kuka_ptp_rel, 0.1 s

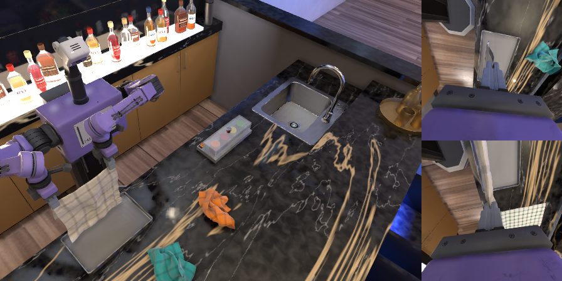R joints 158 72 54 110 63 138 -106, 405 -351 301, 8 0 -100, 100 0 8, 3. L joints 128 -2 87 75 85 117 128, 406 -113 302, 8 0 -100, 100 -1 8, 3. Torso joints 802. Base. Camera 1121 -455 1261, -40 55 -73, 75 65 8

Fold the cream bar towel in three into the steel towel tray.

R: PTP_REL {A1 -0.96, A2 1.34, A3 0.63, A4 1.40, A5 -0.41, A6 -1.55, A7 1.35}
R: GRIP(0.0)
L: PTP_REL {A1 -0.48, A2 0.41, A3 -0.07, A4 1.75, A5 -0.89, A6 -1.46, A7 1.68}
L: GRIP(5.1)
